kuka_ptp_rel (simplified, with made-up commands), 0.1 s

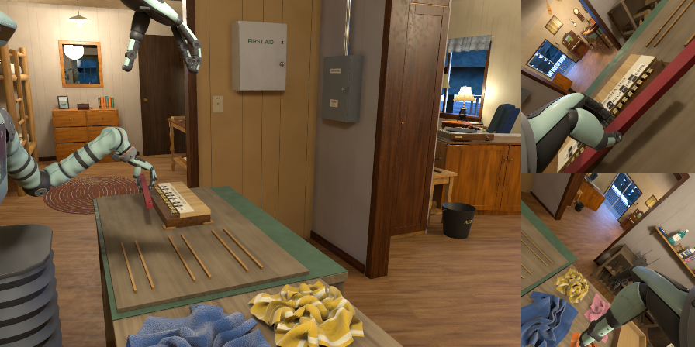R joints 28 133 3 92 154 -90 39, 380 -411 521, 0 0 -100, 100 0 0, 81, tips 13 -10 103, 18 89 104, 3 90 105. L joints 14 42 15 109 78 -104 34, 464 412 115, -1 0 -100, -100 9 1, 15, tips 12 -25 104, 17 -52 106, 3 -53 105. Torso joints 287. Base. Camera 251 -1079 506, 40 89 -23, 91 -41 1

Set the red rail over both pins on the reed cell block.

R: PTP_REL {A1 0.14, A2 0.00, A3 -0.07, A4 0.03, A5 0.02, A6 -0.06, A7 0.04}
L: PTP_REL {A1 2.80, A2 -0.39, A3 -0.77, A4 -4.44, A5 -2.00, A6 1.33, A7 -1.55}
L: GRIP(0.0)
